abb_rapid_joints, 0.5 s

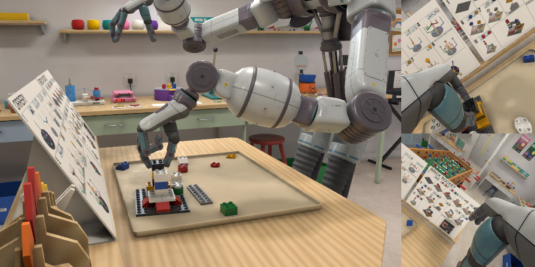R joints 66 57 -34 120 55 -94 43, 650 -300 428, 0 0 -100, 100 0 0, 119, tips 21 -14 152, 30 130 154, 6 130 155. L joints 38 27 -23 96 28 -72 13, 749 206 94, 0 -1 -100, -98 21 0, 13, tips 21 -35 152, 23 -81 154, 9 -55 79. Torso joints 544. Camera 1064 1140 390, -42 -88 -22, -90 43 -1
T_ROB_R: MoveAbsJ [66.0,56.8,-34.3,119.6,55.5,-94.1,42.9], vmax, fine, tool0;
T_ROB_R: g_MoveTo 119.0;
T_ROB_R: Set_thumb [21.3,-13.6,151.9];
T_ROB_R: Set_index [29.9,129.6,153.6];
T_ROB_R: Set_middle [5.7,130.3,154.5];
T_ROB_L: MoveAbsJ [38.4,26.9,-23.4,96.1,27.6,-72.3,12.8], vmax, fine, tool0;
T_ROB_L: g_MoveTo 12.7;
T_ROB_L: Set_thumb [21.3,-34.9,152.4];
T_ROB_L: Set_index [23.1,-80.5,154.1];
T_ROB_L: Set_middle [9.1,-55.4,79.4];
Set_torso [543.6];

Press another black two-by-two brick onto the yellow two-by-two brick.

T_ROB_R: MoveAbsJ [66.3,56.6,-34.4,119.2,55.4,-94.1,42.7], vmax, fine, tool0;
T_ROB_R: Set_thumb [21.2,-13.5,151.9];
T_ROB_R: Set_index [30.0,129.5,153.6];
T_ROB_R: Set_middle [5.7,130.2,154.5];
T_ROB_L: MoveAbsJ [37.9,26.6,-23.6,94.6,27.2,-70.7,12.4], vmax, fine, tool0;
T_ROB_L: g_MoveTo 0.0;
T_ROB_L: Set_thumb [25.3,-57.9,145.3];
T_ROB_L: Set_index [26.2,-58.3,147.0];
T_ROB_L: Set_middle [9.1,-56.4,78.4];
